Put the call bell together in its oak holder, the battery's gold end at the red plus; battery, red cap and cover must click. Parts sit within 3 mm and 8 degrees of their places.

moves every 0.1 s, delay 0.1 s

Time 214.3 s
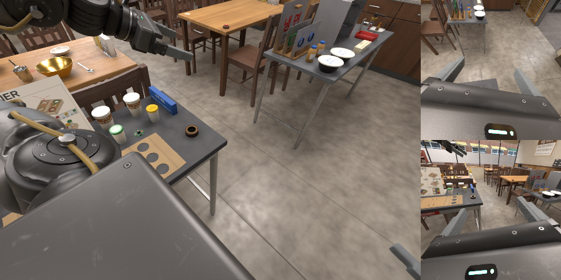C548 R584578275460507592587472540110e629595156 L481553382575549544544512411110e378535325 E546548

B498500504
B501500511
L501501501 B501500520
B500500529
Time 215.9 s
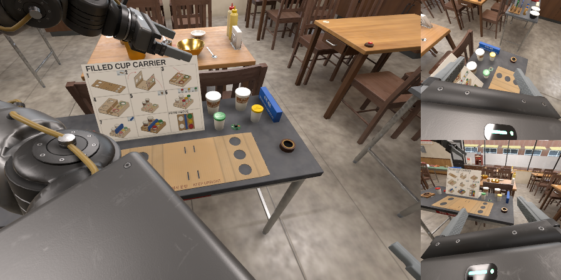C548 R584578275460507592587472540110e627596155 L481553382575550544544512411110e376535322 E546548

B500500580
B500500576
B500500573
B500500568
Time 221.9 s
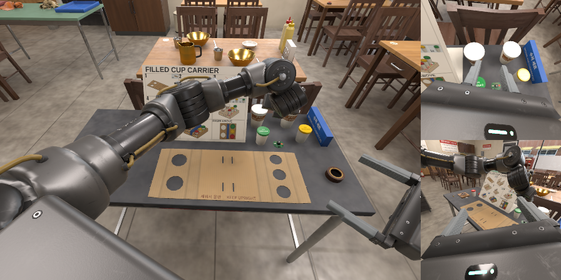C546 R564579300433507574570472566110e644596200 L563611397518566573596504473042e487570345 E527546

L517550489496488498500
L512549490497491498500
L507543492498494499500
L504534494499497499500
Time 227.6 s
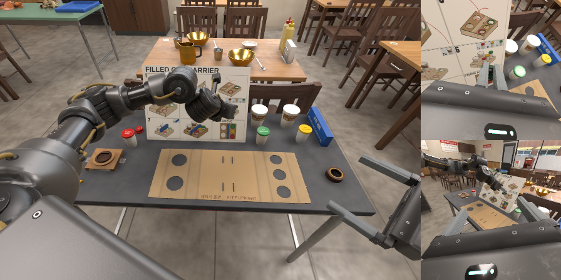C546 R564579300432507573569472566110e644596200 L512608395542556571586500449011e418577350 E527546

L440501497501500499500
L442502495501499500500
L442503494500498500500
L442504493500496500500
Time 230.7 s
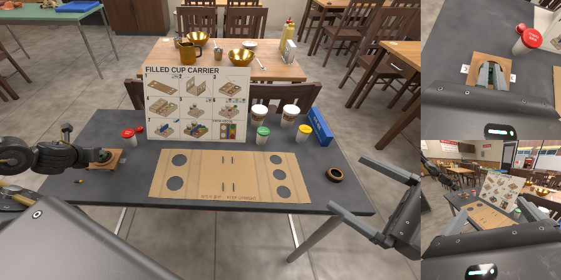C546 R564579300433507573569472566110e644596200 L396638368503570571600500496011e357540297 E527546

L501501500
L503502500
L503503501
L503504500
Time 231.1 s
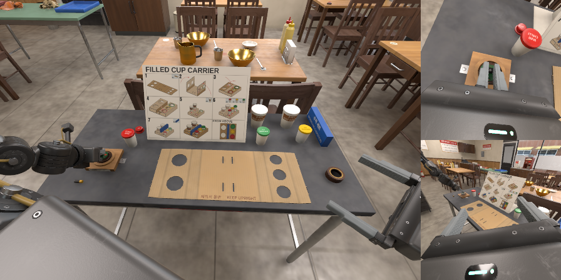C546 R564579300433507573569472566110e644596200 L397639368503570571600500496011e357541297 E527546

L502506500
L502506500
L501506500
R500500500 L500506500
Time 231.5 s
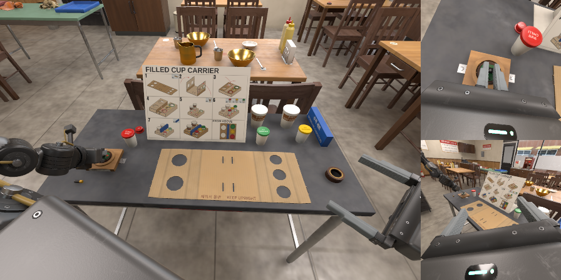C546 R564579300433507573569472566110e644596201 L398640369502570571600500497011e357543299 E527546

hold
L500504501
hold
hold
L500503501
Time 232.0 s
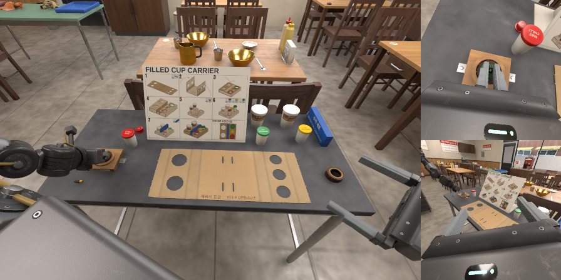C546 R564579300433507573569472566110e644596201 L398641369502570571600500496011e357543299 E527546

L500502501
L500500501
L500497501
L500494501
L500493501
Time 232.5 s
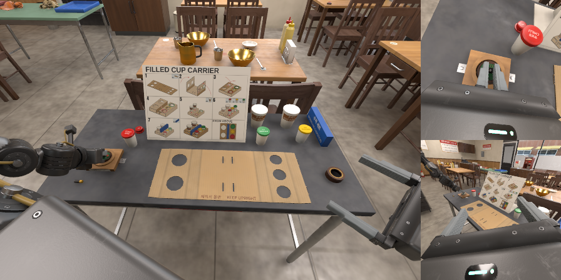C546 R564579299433507573569472566110e645596200 L398640369503570571600500496011e357542298 E527546

R500500500 L500494499
L500496499
hold
hold
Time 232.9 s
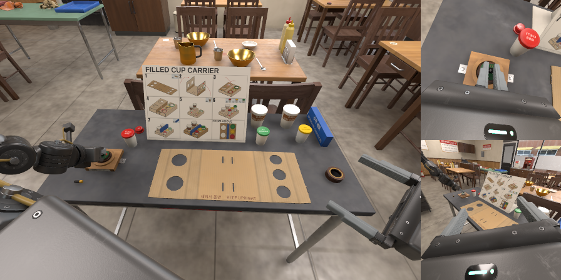C546 R564579300433507573569472566110e644596201 L398638368503570571600500496011e357541298 E527546

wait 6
L501500499
hold
L501500500
hold
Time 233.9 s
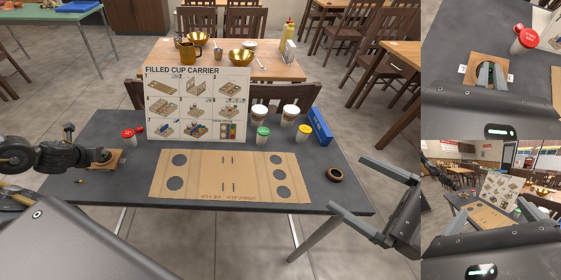C546 R564579300433507573569472566110e644596200 L398638368503570571600500496011e357541298 E527546

hold
L500500500499500500500
L500501500497500500500
L500501500495500500500
L500502500493501500500
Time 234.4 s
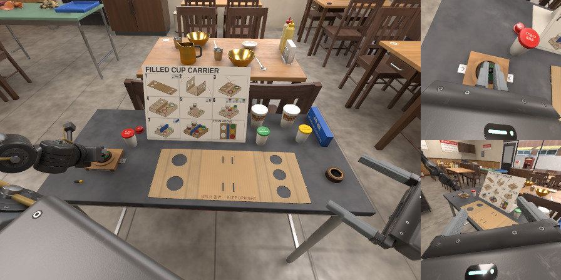C546 R564579300433507573569472566110e644596200 L398638369503572570600500496011e357541298 E527546

L500502500492501501500
L499502500491500501500
L499501500493499500500
L499500499496500500500
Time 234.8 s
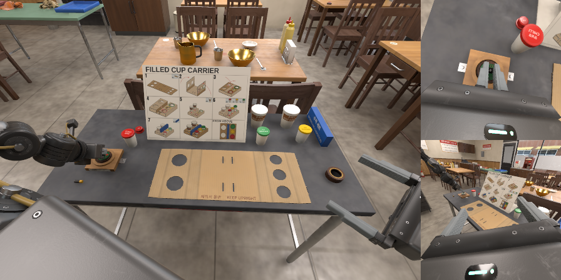C546 R564579300433507573569472566110e644596200 L398639369503578562600500496011e357540298 E527546

L500500499498500500500
hold
L500500500
hold
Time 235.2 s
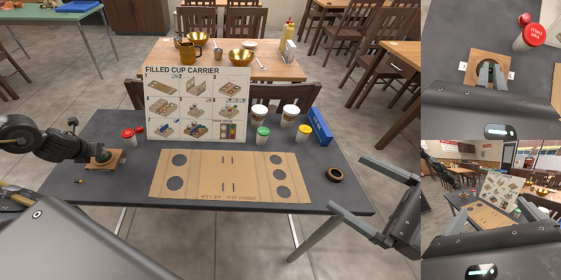C546 R564579300433507573569472566110e644596200 L398639368503581559600500496011e358540298 E527546

L500500501
hold
L501500500
hold
L500501499
L499502500
L499503500
L499504500
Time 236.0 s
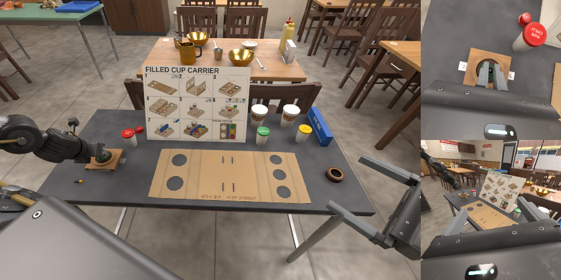C546 R564579300433507573569472566110e644596200 L398640369503581559600500496011e358540299 E527546

L500505500
L500505500
L500504500
L500503500
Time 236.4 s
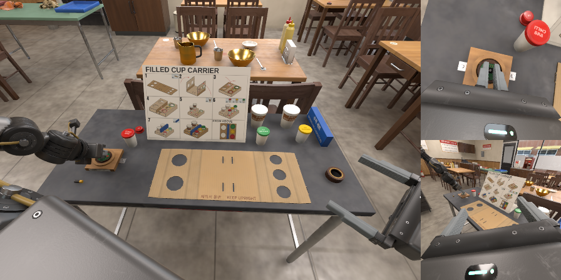C546 R564579300433507573569472566110e644596200 L398642369503581559600500496011e358542299 E527546

hold
hold
R500500500 L501502500
hold
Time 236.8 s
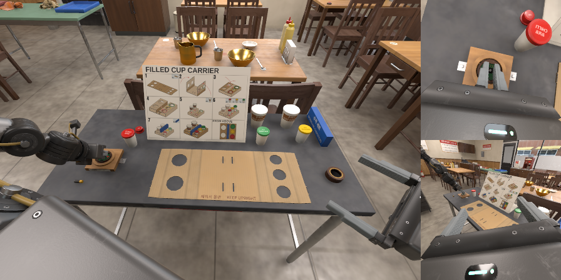C546 R564579300433507573569472566110e644596201 L398642369502581559600500496011e358542300 E527546

hold
L500501500500500500509
hold
hold
hold
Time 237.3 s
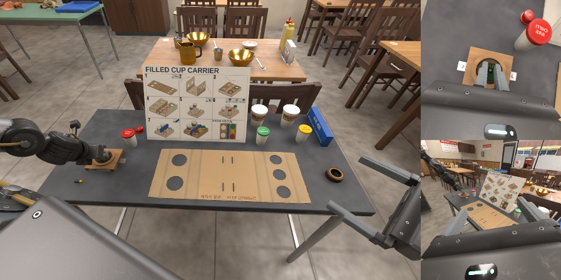C546 R564579300433507573569472566110e644596200 L398642369502581559600500496020e358542300 E527546

hold
L500496499
L498492497
L494488490501500500500
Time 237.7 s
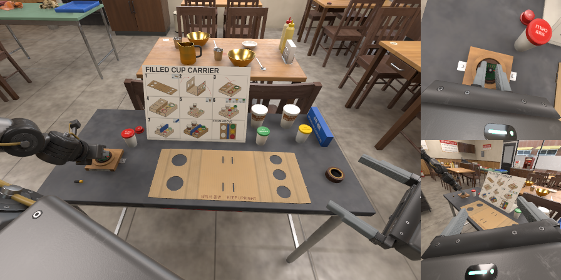C546 R564579300433507573569472566110e644596200 L398642368502581559600500496020e358542300 E527546

L489486482502500500530
L481488470503499500500
L476492462504498500500e495477472
L474501459504498500500
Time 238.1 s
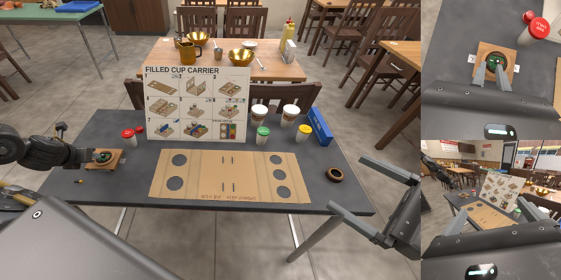C546 R564579300432507573569472566110e644596200 L392637360502579561600500497030e357534294 E527546

L477509461504499499500
L481514469503499500500
L486515479
L492512489501500500500
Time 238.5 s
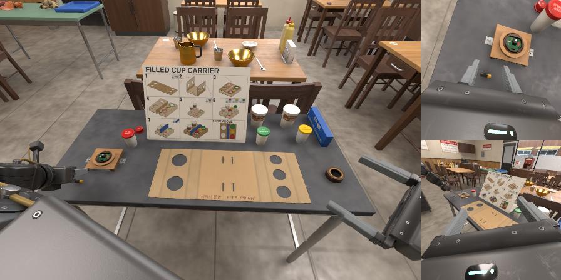C546 R564579300432507573569472566110e645596201 L384640346501576565600500499050e355531286 E527546

L497508495
L500504499
hold
L500500500
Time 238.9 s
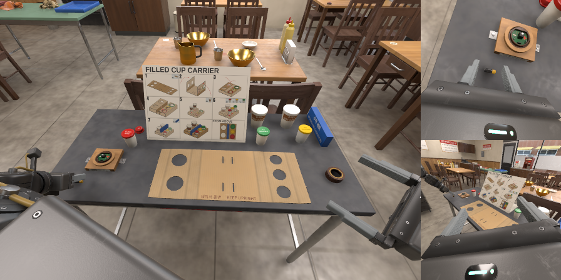C546 R564579300433507573569472566110e644596200 L382643344501576565600500499050e355534287 E527546

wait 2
L501501500500500500489
L502503501500501500500
L502506502500502500500
L502508502500503500500
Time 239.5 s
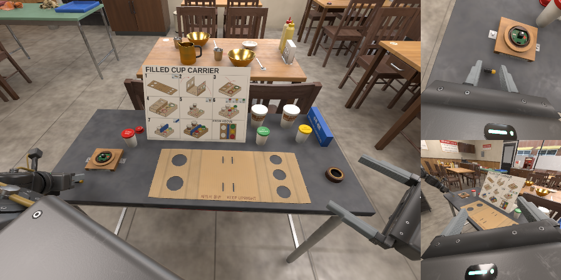C546 R564579300433507573569472566110e644596200 L383644344501576565600500498039e355534288 E527546

L501509501
L501508500
L501505500
L500503500
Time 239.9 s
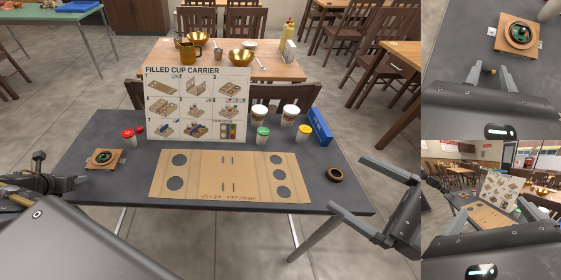C546 R564579300433507573569472566110e644596200 L383647344503576565600500496039e355537290 E527546

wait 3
L500500500500500500485
hold
L500500499
hold
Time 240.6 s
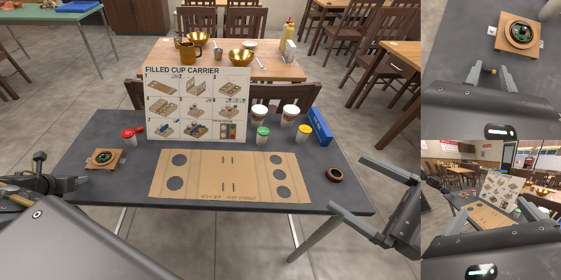C546 R564579300433507573569472566110e644596200 L383648344503576565600500496038e355538290 E527546

hold
hold
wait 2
L500496501
L501491502
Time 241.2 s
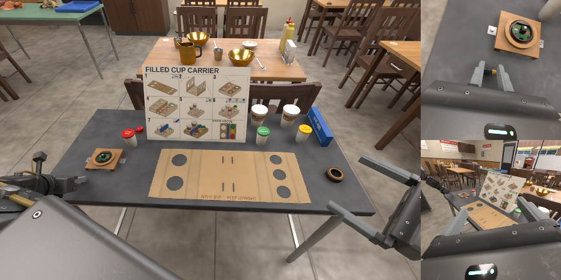C546 R564579300433507573569472566110e644596200 L383648344503576565600500496028e355538290 E527546

L504484505
L508477512
L515474522
L521476531
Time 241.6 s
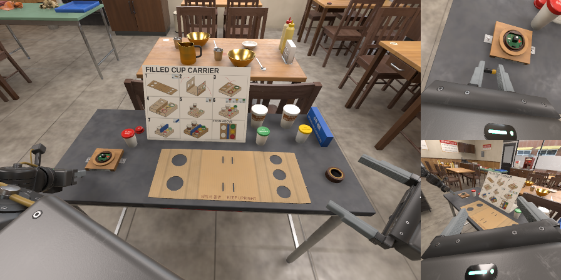C546 R564579300433507573569472566110e644596201 L386640349503576565600500496028e355532287 E527546

L525484537500499500500
L525494537
L520503530
L514508521
